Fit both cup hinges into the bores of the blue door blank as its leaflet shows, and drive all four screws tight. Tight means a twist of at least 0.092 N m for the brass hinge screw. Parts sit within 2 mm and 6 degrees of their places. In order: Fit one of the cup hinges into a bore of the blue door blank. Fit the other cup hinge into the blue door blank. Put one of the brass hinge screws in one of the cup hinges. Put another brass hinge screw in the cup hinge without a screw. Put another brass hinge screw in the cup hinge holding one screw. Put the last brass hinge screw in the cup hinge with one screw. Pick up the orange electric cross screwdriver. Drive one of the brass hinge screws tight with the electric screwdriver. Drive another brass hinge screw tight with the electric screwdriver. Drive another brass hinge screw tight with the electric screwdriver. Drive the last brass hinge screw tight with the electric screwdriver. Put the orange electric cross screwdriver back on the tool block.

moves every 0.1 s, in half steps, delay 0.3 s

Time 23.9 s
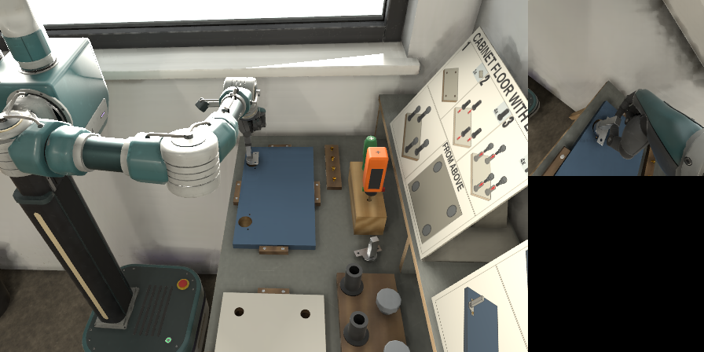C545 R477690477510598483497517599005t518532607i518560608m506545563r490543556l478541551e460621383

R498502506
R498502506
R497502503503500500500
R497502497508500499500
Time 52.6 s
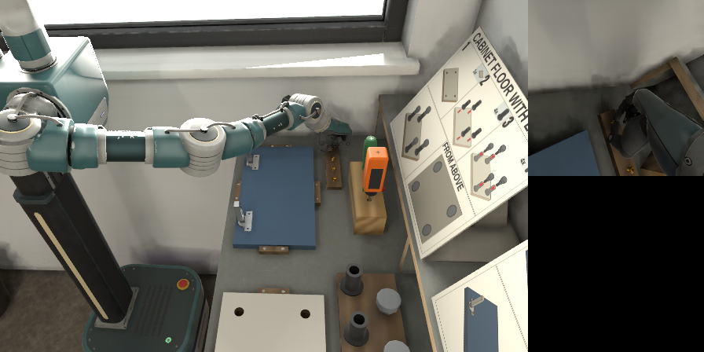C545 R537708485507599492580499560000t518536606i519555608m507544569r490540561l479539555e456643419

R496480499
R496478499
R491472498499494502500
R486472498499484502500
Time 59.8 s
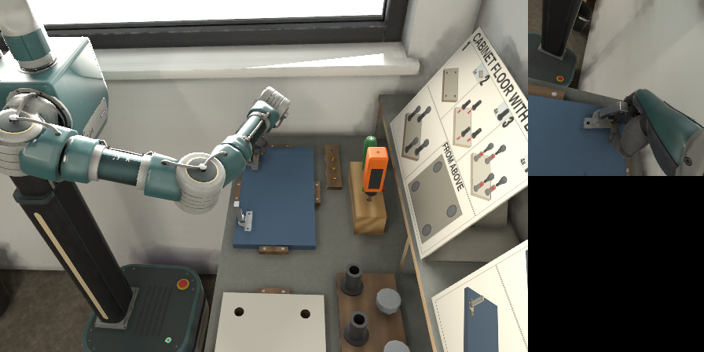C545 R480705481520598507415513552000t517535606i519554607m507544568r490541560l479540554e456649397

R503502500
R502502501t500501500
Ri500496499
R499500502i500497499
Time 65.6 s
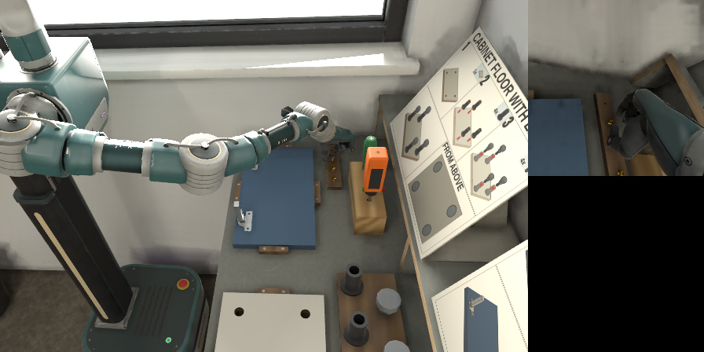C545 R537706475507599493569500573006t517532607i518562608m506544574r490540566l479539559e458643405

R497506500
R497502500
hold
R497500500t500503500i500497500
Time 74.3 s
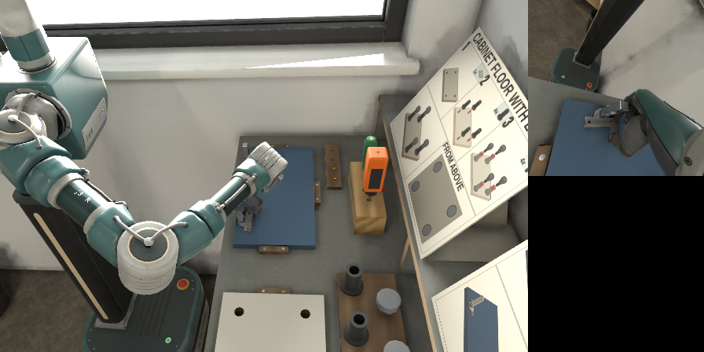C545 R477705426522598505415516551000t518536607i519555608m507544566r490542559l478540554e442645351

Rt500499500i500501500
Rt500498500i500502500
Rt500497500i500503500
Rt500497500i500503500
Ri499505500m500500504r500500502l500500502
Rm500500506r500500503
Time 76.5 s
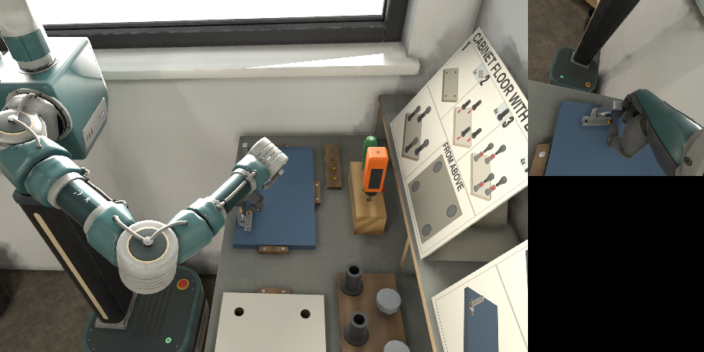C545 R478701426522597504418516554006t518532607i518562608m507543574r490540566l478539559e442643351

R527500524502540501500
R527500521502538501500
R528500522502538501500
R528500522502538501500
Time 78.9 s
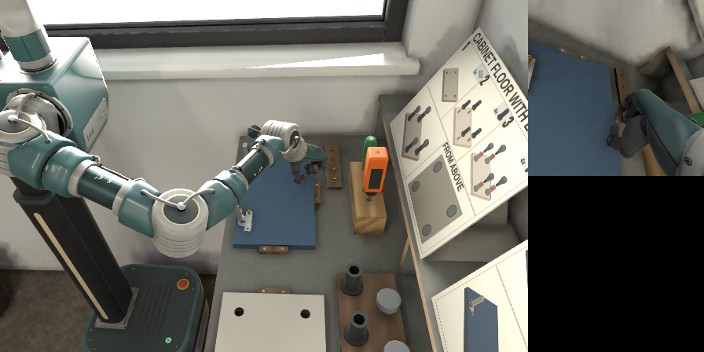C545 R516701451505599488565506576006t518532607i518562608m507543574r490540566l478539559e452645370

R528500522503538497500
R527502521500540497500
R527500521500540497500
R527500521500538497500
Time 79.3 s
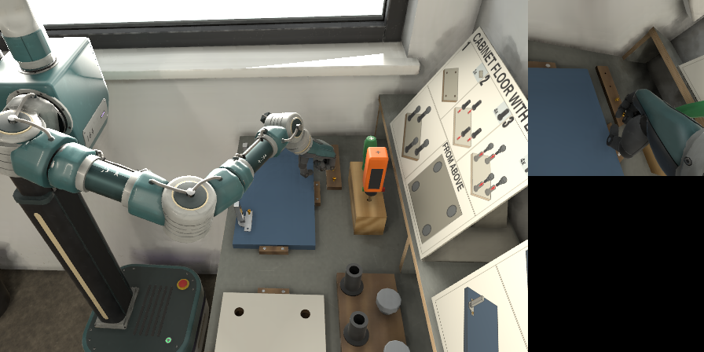C545 R522701455502599489584504554006t518532607i518562608m507543574r490540566l478539559e455645379

R527500521500538497500
R527502521500538497500
R526504522501538496500
R523508520501536496500
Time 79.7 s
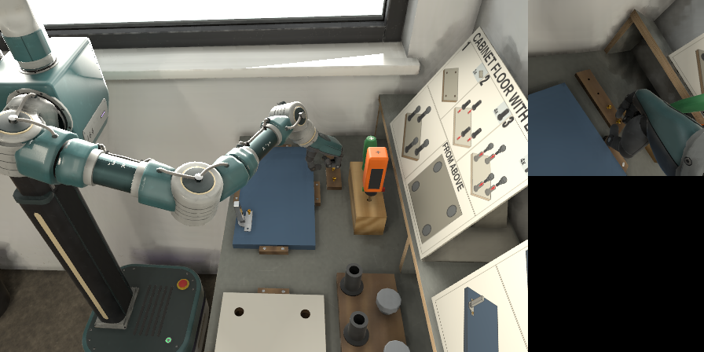C545 R529702459501599489596503528006t518532607i518562608m507543574r490540566l478539559e457646390

R514514512500526497500
R505518504498514499500
R500512500
hold
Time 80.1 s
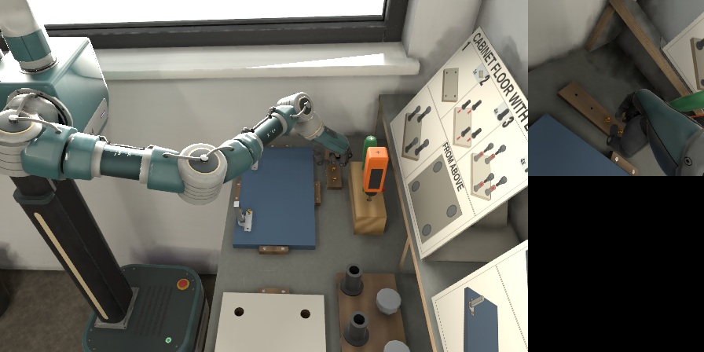C545 R535703463499600490600501501006t518532607i518562608m507543574r490540566l478539559e457646403

hold
hold
hold
hold
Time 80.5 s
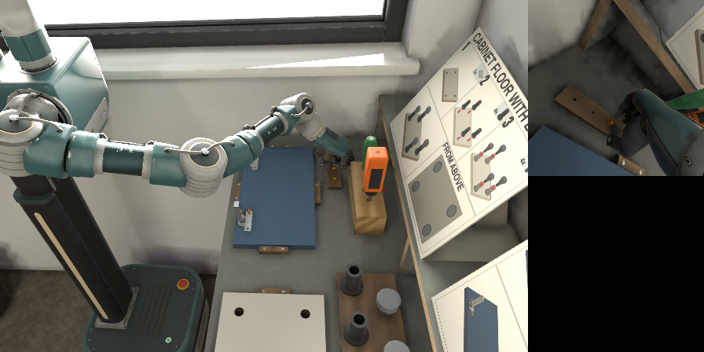C545 R536705464499599490600500495006t518532607i518562608m507543574r490540566l478539559e457647407

hold
R497504503e500494506
R499508504
R499508504500502500500
R497508503
R497506500
R497504500
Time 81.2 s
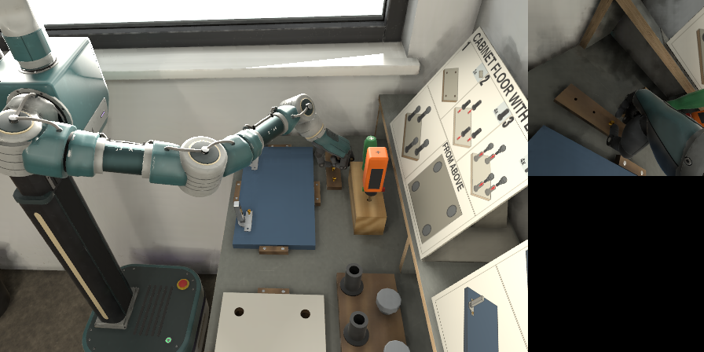C545 R536706464499599489600500495006t518532607i518562608m507543574r490540566l478539559e457646408

hold
hold
Rt500503500i501497500
Rt500505500i501495500
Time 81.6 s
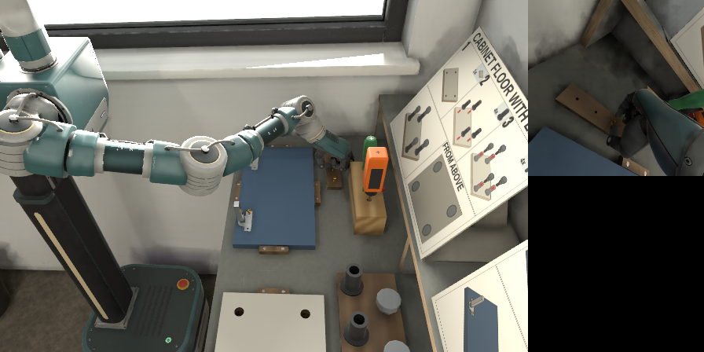C545 R536708464499599490600500494006t518532607i518562608m507543574r490540566l478539559e457647408

Ri501495500
Ri500495500
Ri500495500
Rt500498499i500499499l501500500
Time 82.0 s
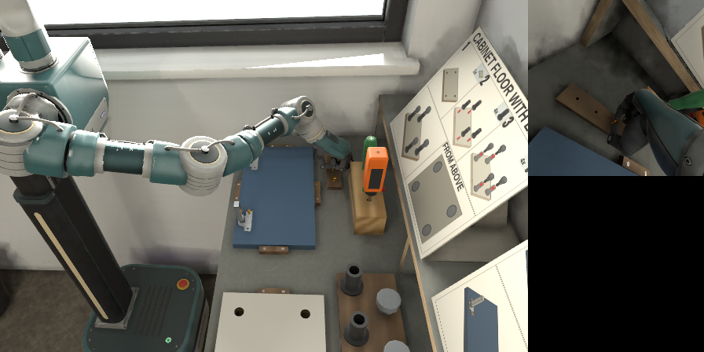C545 R536708464499599490600500494000t518536607i519558608m507543574r490540566l478539559e457647408

Rt500500498i500498498m500500497r500500498l501500498
Rr500500497
Rt500503499i501497499m500500497l501500497
Rm500500497r500500497
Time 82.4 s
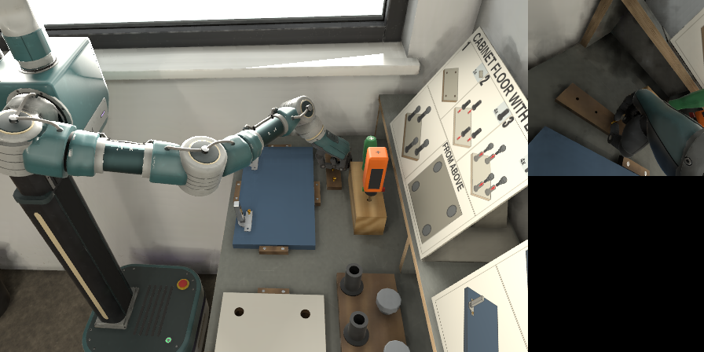C545 R536708464499599490600500494000t518535607i519555608m507544574r490540566l479539559e457647408

Rm500500497r500500497l500500498
Ri500497499m500500497l500501498
R497494500m500500497r500501498
R497488500l500501499
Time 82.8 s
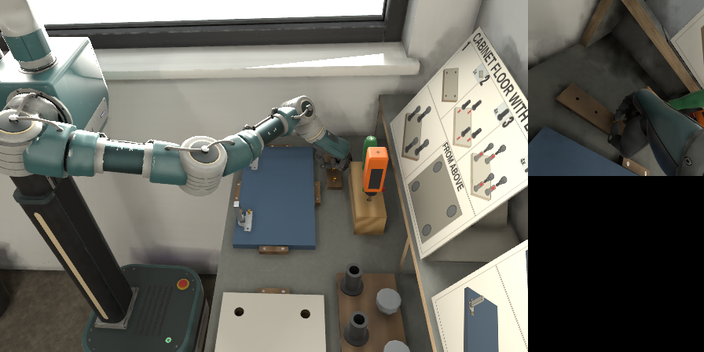C545 R536708464499599490600500494000t518536606i519555608m507544569r490540562l479539556e457647408

R497482500
R497478500500498500500i501497498r500501499
R492472501500494500500
R482470500500490503500
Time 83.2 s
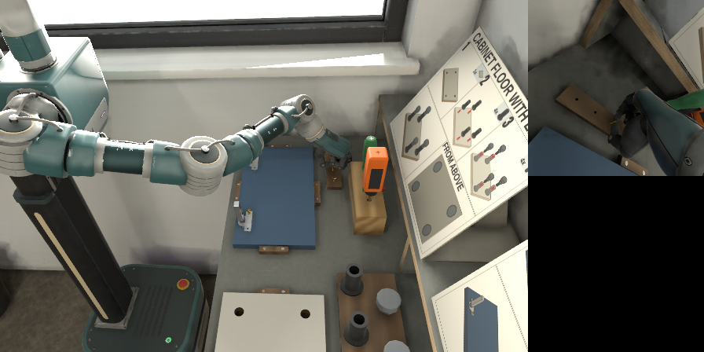C545 R536706464499599490600500494000t518535606i519554608m507544566r490541560l478541554e457647408

R459478501499478504500
R438488504500468506500
R427494505499464507500
R425494504499464507500e496500444
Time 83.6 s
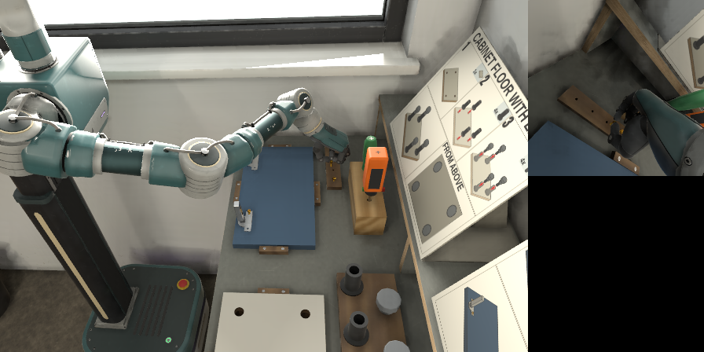C545 R533701464499599490600501500000t518535607i519554608m507544566r490541559l478541554e458645405

R425496507498462509500
R425496507498462509500
R424496508498462509500
R425494507496462507500
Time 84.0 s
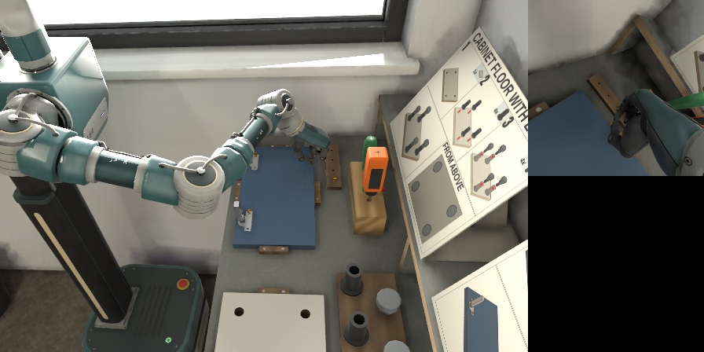C545 R518699465497599488597505525000t518535607i519554608m507544566r490541559l478541554e457646392

R426496509496462507500
R426496509496462507500e497492476
R424496508496464507500
R427494508495464506500
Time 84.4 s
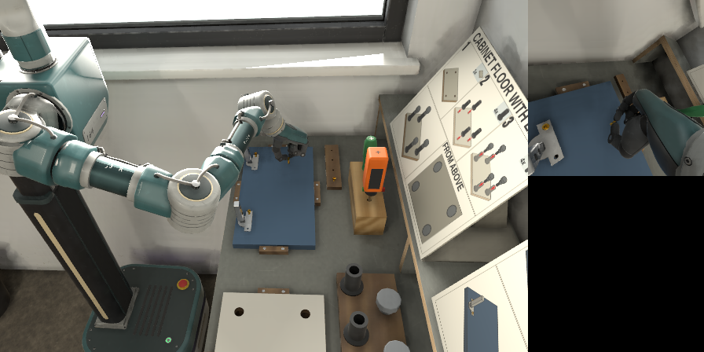C545 R503699466496599485585511551000t518535607i519554608m507544566r490541559l478541554e456646384

R432502508495466506500
R444506507496472505500t501504498i500497499
R466514505497482503500
R486518504499492502500
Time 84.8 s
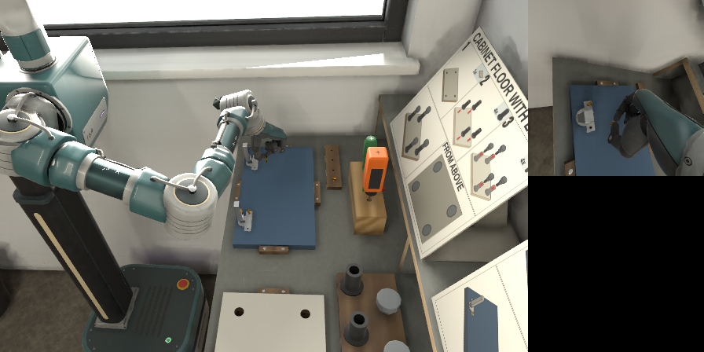C545 R489698468496598481570516569000t518535607i519554608m507544566r490541559l478541554e455645379

hold
R499504502
hold
hold
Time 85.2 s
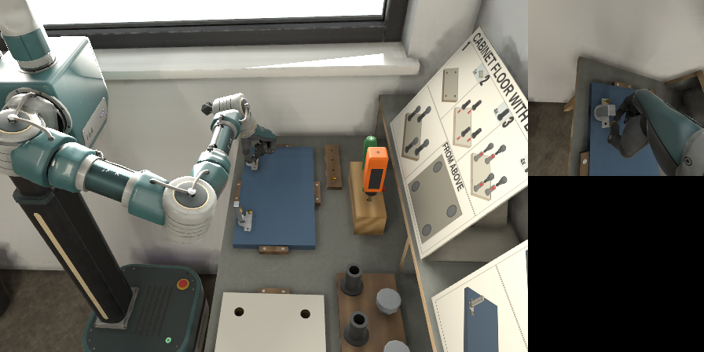C545 R481701469497598479559519578000t518535606i519554608m507544566r490541559l478541554e454646378

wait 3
R499500502506502508500
R497502500512504516500
R497506500516506522500
R496506502515506519500
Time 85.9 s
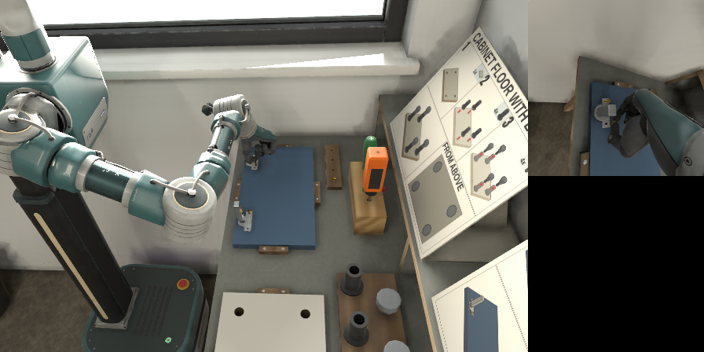C545 R481701469496598479559519578000t518535606i519554608m507544566r490541559l478541554e454647378

R497506503511502512500
R499506502
R499504502500500500500
hold
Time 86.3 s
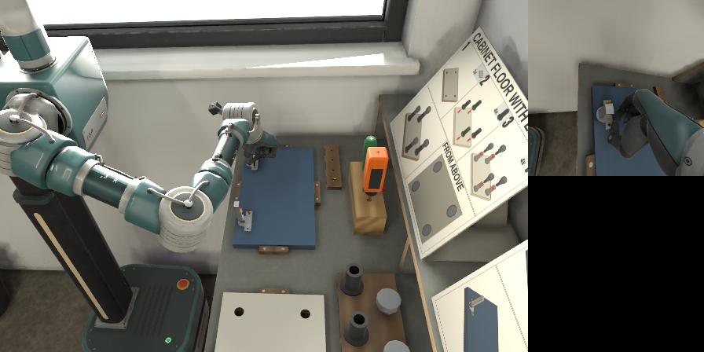C545 R481702469483598490560518578000t518535606i519554608m507544566r490541559l478541554e452650376

hold
R497500503
R497504503
hold
R499504502
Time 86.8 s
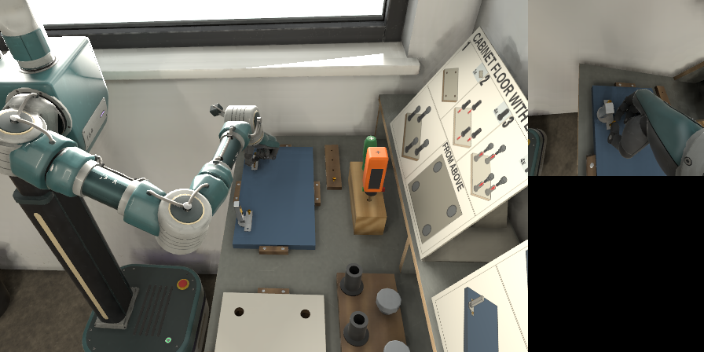C545 R481703469482598491559518578000t518535606i519554608m507544566r490541559l478541554e452651375

hold
R499502502
R500502500
hold
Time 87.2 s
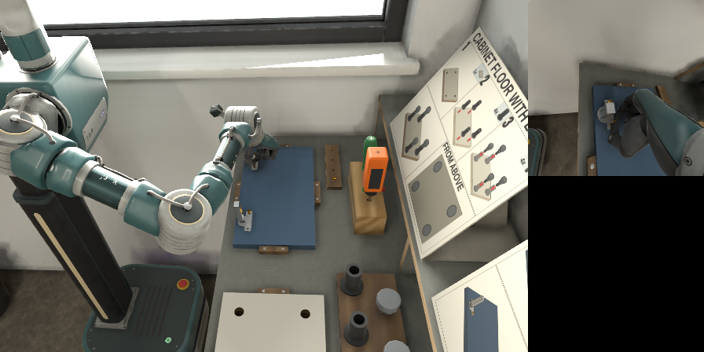C545 R480704469482598491559518578000t518535606i519554608m507544566r490541559l478541554e452651375

R499502502
R499502504
hold
hold
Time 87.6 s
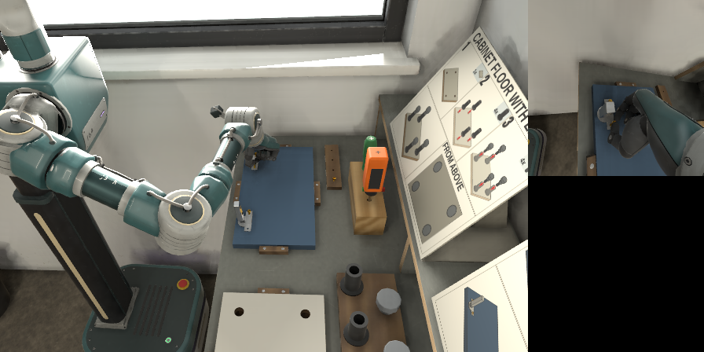C545 R481704469482598491559518578000t518535606i519554608m507544566r490541559l478541554e451651375

hold
R497500500e504492498
R496500499e503494497
R494500498
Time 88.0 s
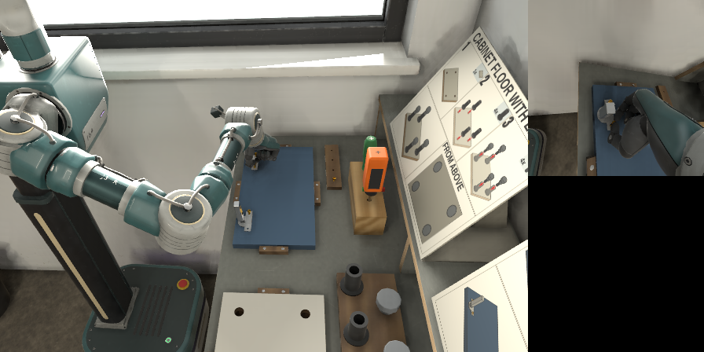C545 R481704469482598491559518578000t518536606i519554608m507544566r490541559l478541554e451651375

R493502499
R494502498
R497502497
hold
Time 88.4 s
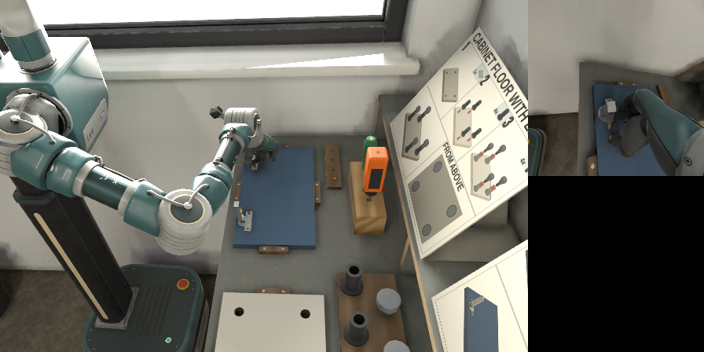C545 R480705469482598491559518578000t518535606i519554608m507544566r490541559l478541554e452651375

R500500500
hold
R499500502t500502499
Rt500501500i500499500
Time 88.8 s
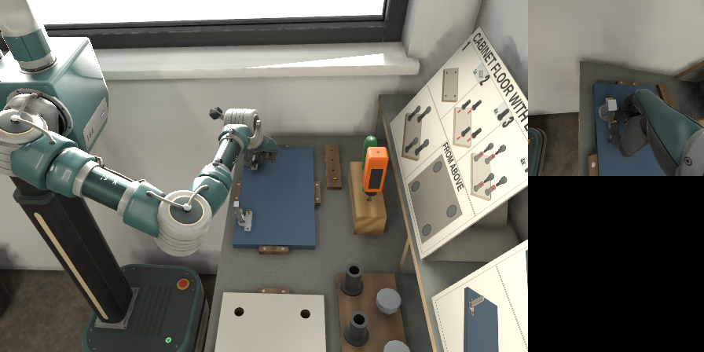C545 R480705468482598491559518578000t518536606i519555608m507544566r490541559l478541554e451651374

Rt500499500i500501500
Ri500502500
Rt500498500i500503500
Rt500496500i499505500m500500501r500500501l500500501
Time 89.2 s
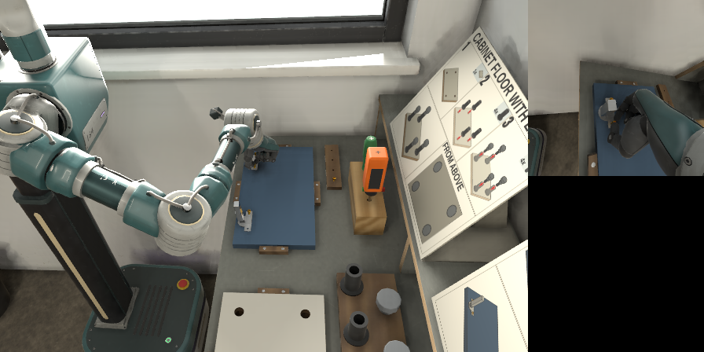C545 R480705468482598491559518578000t518535607i519555608m507544566r490541559l478541554e451651374

Ri499505500m500500504r500500502l500500502
Rt499499500m500500506r500500503l500500503
Rm500500506r500501503l500500502
Rm500500502r500500502l500500502
Ri500500499m499500502r500500502
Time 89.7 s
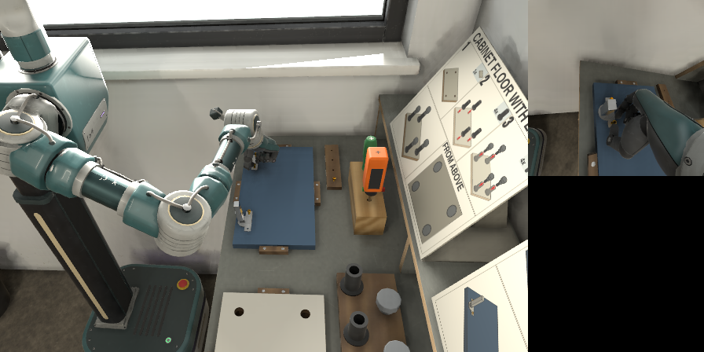C545 R480705468482598491559518578005t518532606i518561608m507543569r490541561l478541555e451651374

hold
Rr500500502l501499501
R497498503r500499501
R497492503r500499501
R499486502t500499500r500499501l500499501
R503478500498502499500
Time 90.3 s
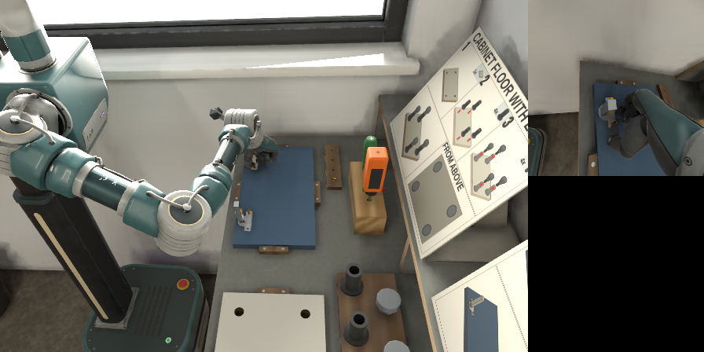C545 R480705468482598491559518578005t517532606i518562608m506543574r490541565l478540558e451651374

R513474498500504497500
R536482492500510494500
R561494484499514492500
R582500479499518489500
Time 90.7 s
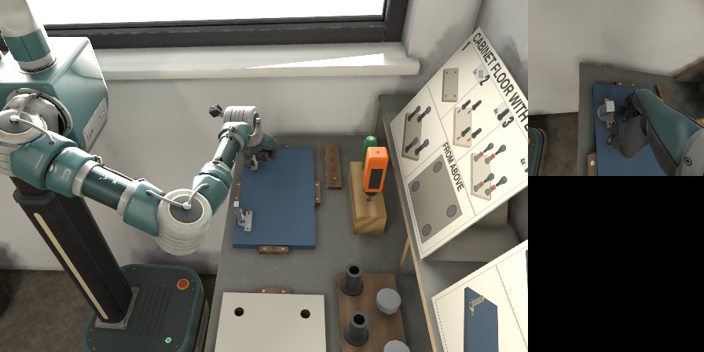C545 R480702468482598491560518578006t517532606i518562608m506543574r490540566l478539559e452650374

R592502477501522487500
R598502476500522484500e506492511
R598504476499522486500e508490515
R598504476498522485500e510490522
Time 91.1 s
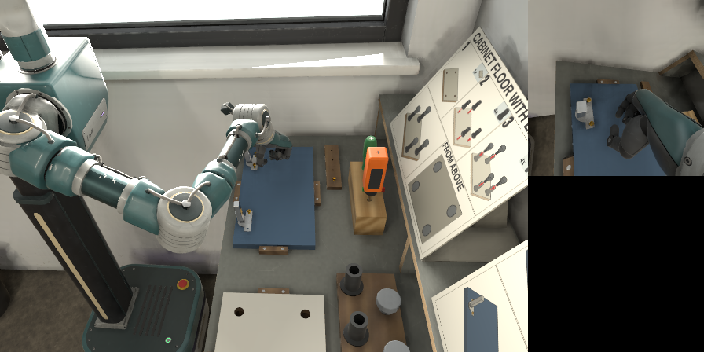C545 R493700465487599492568515572006t517532606i518562608m506543574r490540566l478539559e452648374

R595504476498524485500
R591502478498522485500
R581502480496520486500
R564506484496516489500
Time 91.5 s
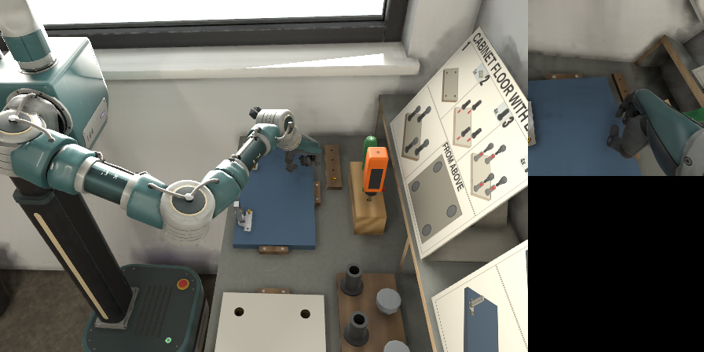C545 R514701459495600493580508560006t517532606i518562608m506543574r490540566l478539559e454646377

R547510488497512492500
R527516494
R508518499500502497500
R501514498
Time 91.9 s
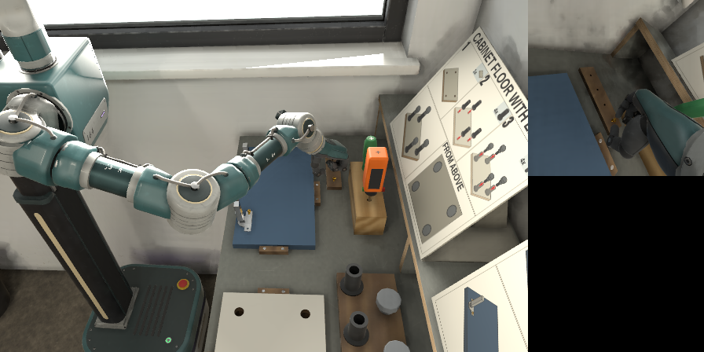C545 R532702454503600491588502548006t517532606i518562608m506543574r490540566l478539559e456646384

hold
hold
hold
hold
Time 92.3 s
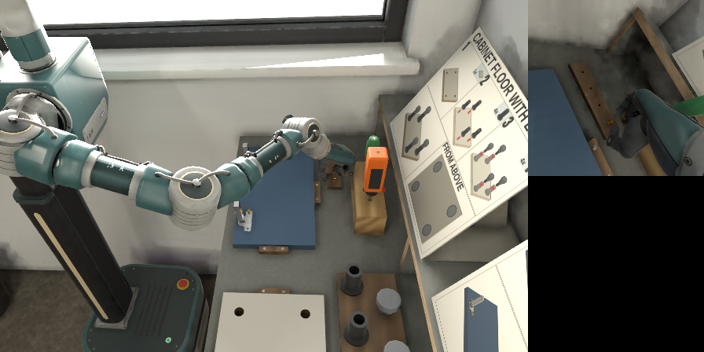C545 R535705453505599491589500545006t517532606i518562608m506543574r490540566l478539559e456647386

Rr499501501
hold
hold
R499500502500500500500r500501501
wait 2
R496506505500500503500
R496512507
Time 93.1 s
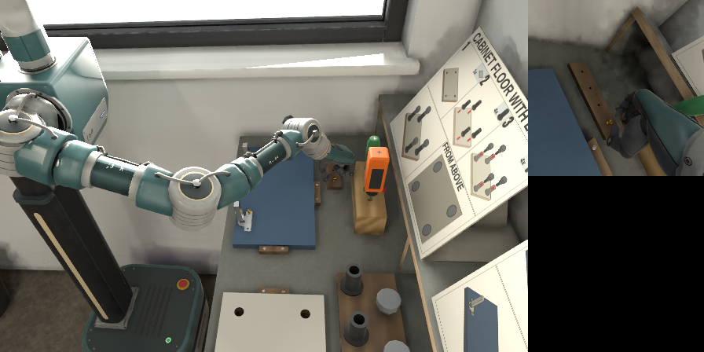C545 R536705453505599491589499545006t517532606i518562608m506543574r490540566l478539559e456647386

R496514507
R496510505
R497506503r501500501
R497504503
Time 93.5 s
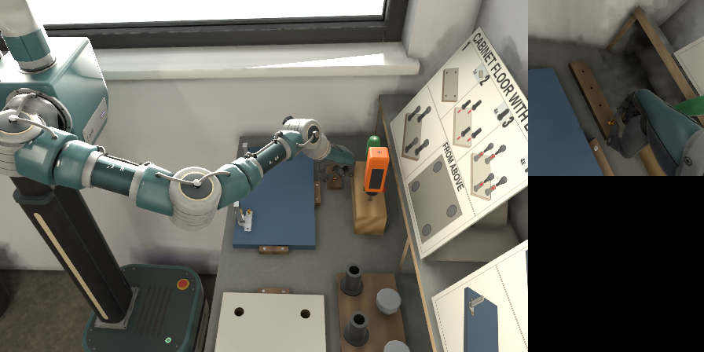C545 R535706454505599491589500545006t517532606i518562608m506543574r490540566l478539559e456648387

hold
Rr500500499
R499498502t500503500i500498500
Rt500505500i500495500
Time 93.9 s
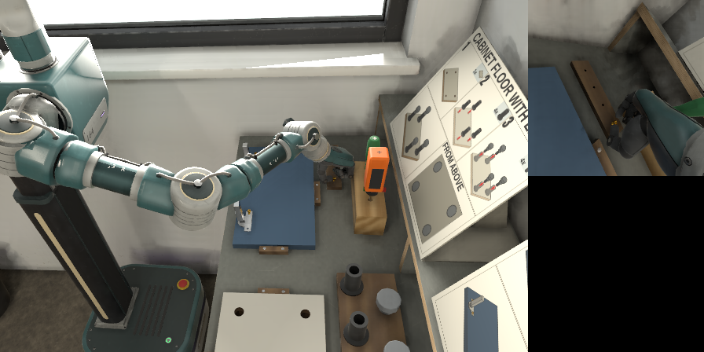C545 R535708454504599491589500545006t517532606i518562608m506543574r490540567l478539559e455649387

hold
Ri500495500
Ri500495500
Rt500498500i500499500
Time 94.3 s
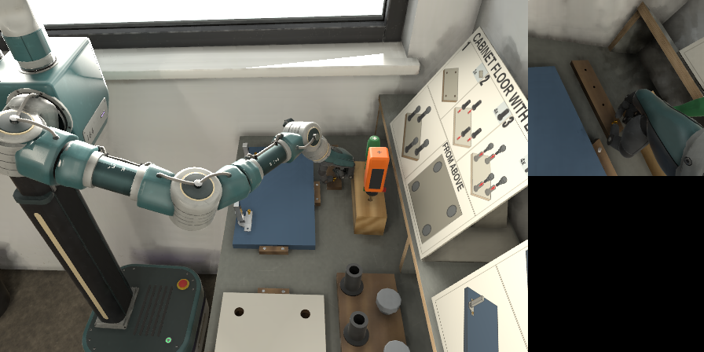C545 R535708454504599491589500545003t517534606i518560608m506543574r491540566l478539559e455649387

Rt501500498i501498498r499500499l501500499
Rm500500497r500500497l501500497
Rt500503499i500496499r500500497
Rm500500497r500500497l500500497
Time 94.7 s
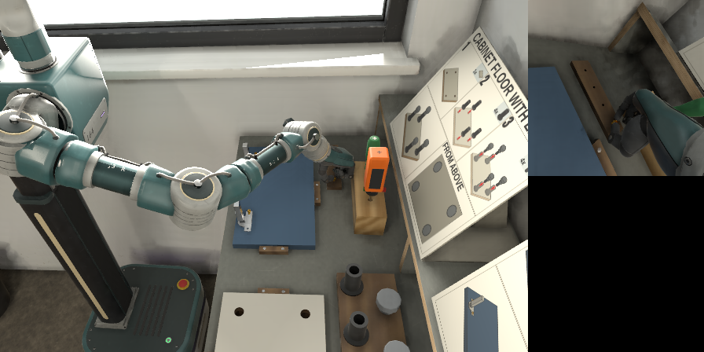C545 R535708454504599491589500545000t517535607i518556609m506543574r491540566l478539559e455649387

Rm500500497r500500497l500501498
Rm500500497r500500497l500501498
Rm500500497r500501498
Rm500501498l500501499
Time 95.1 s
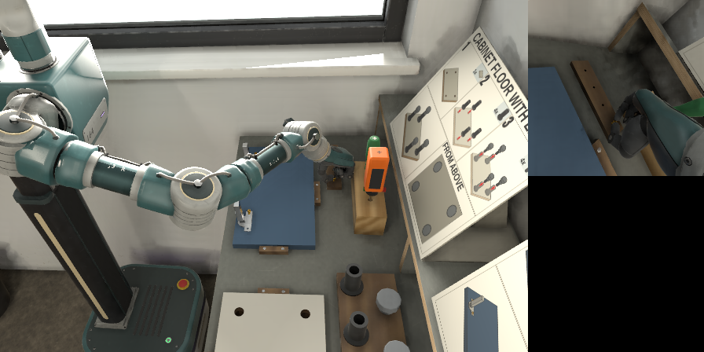C545 R535708454504599491589500545000t518535606i519555608m506543571r490540563l479539556e455649387

R499496502
R499490502
R497482503t501504498i501497498r499501499
R496476502
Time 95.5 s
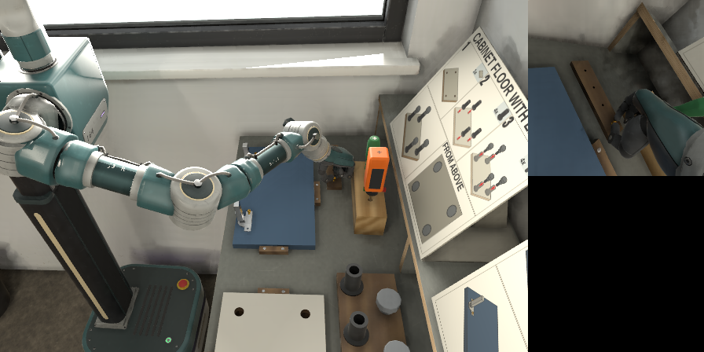C545 R535708454504599491589500545000t517535606i519554608m506544567r490541560l479540554e456649387

R491472498499498502500
R485470490499496502500e503480479
R464476474497492503500
R442488457498488506500
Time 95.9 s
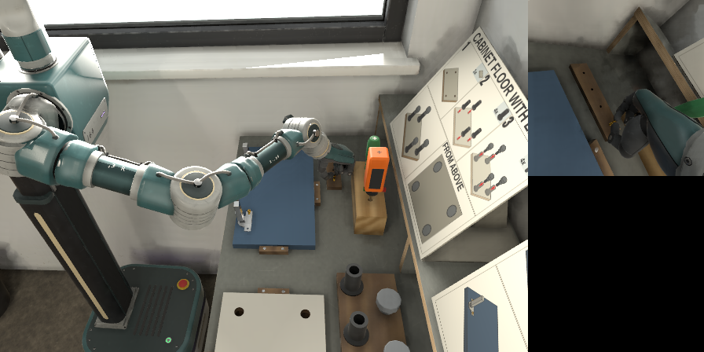C545 R535705454504599491589500545000t518536606i519554608m506544566r490542559l478541554e456647387

R424494447496484507500
R417494443496480507500
R412494442496480507500
R414496441495480509500e463490420
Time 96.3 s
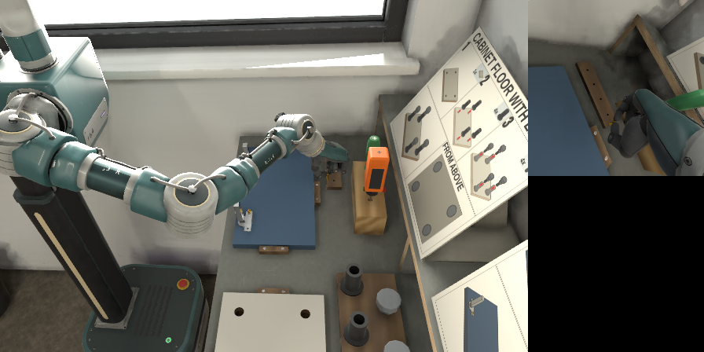C545 R528700449503599489587503550000t518536606i519554608m506544567r490542559l478541554e455645377

R414496441493480508500e461484423
R414494441493480508500
R412494439493480508500
R414496441493480508500
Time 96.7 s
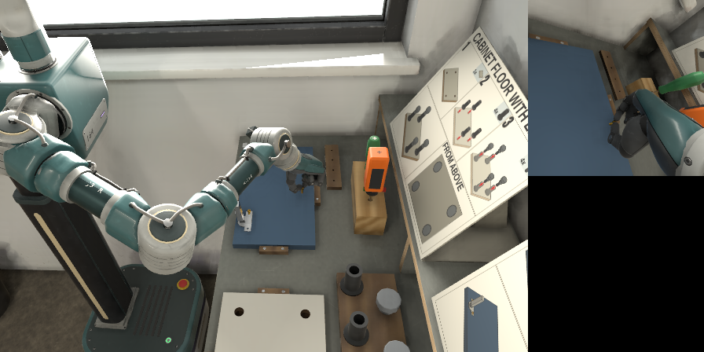C545 R510699436500599487579508561000t518536606i519554608m506544567r490542559l478541554e447644359

R420496446495482506500
R426496451495484506500
R439500460495486506500
R454508471496488505500
